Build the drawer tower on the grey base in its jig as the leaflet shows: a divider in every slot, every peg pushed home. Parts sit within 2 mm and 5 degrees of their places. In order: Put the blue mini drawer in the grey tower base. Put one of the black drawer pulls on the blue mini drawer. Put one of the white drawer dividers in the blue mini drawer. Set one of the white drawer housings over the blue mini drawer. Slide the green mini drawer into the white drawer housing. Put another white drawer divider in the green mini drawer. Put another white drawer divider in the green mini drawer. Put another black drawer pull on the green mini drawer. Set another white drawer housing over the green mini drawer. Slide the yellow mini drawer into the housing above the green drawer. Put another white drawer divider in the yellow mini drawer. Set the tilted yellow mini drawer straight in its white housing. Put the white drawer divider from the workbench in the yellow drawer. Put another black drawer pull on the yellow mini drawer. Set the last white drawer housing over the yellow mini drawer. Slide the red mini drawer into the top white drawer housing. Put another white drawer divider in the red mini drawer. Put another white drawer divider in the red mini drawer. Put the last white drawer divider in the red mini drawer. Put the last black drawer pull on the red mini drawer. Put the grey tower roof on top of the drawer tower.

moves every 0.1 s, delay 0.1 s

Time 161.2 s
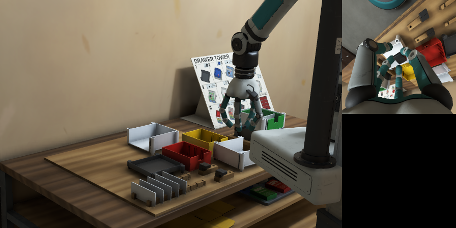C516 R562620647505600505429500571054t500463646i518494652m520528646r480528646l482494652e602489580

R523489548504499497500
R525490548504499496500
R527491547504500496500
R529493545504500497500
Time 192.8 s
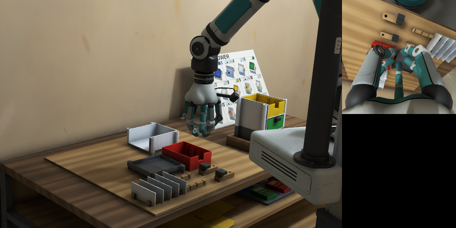C516 R528625628502600501402502479025t500480647i520493646m512517646r488516646l480494646e587493582

R471514459499475502500
R473514461499476501500
R479518469499480501500
R485522478499486501500
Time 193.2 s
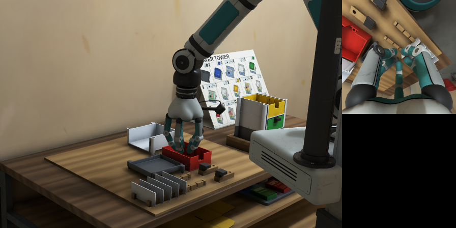C516 R515631610501600501417501444025t500480647i520493646m512517646r488516646l480494646e579496579

R492520488500493501500
R498515496500498501500
R501507499
hold
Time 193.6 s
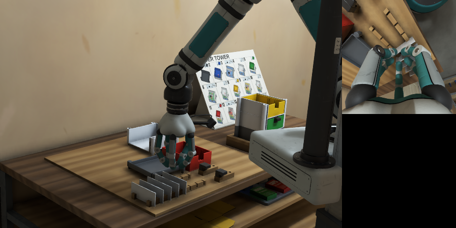C516 R510640603501600500426501433025t500480647i520493646m512517646r488516646l480494646e571499579

hold
hold
hold
R502504498500498500500
R503510497500497500500
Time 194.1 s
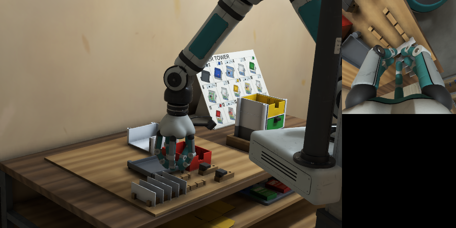C516 R510641603500600500426500433025t500480647i520493646m512517646r488516646l480494646e571500579

R504515497500497500500
R503517498500496500500
R502513499
R501508499
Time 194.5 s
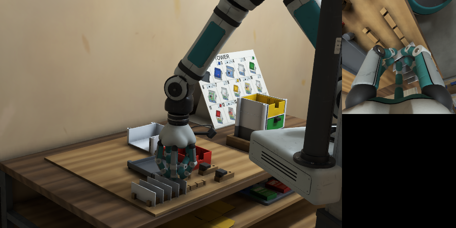C516 R511648602501600500430501429025t500480647i520493646m512517646r488516646l480494646e567502580

R502503499
hold
R501499500
hold
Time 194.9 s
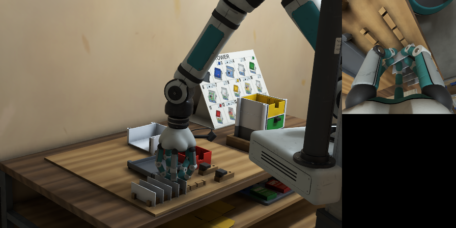C516 R511650602500600500430500429025t500480647i520493646m512517646r488516646l480494646e566503581

hold
hold
Ri495502500m497496500r503496500l505502500
hold
Ri495502500m497496500r503496500l505502500
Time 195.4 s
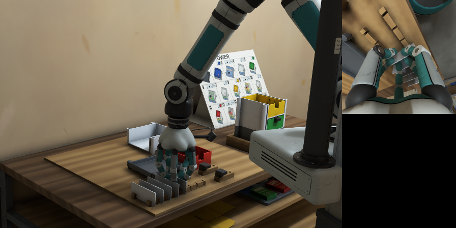C516 R511650602500600500430500429024t500480647i519494647m512516646r489516647l481494646e566503581

Ri495502500m497496500r503496500l505502500
Ri496501500m497496500r503496500l504501500
Ri496501500m497496500r503495500l505501500
Ri494502499m497496500l505502500
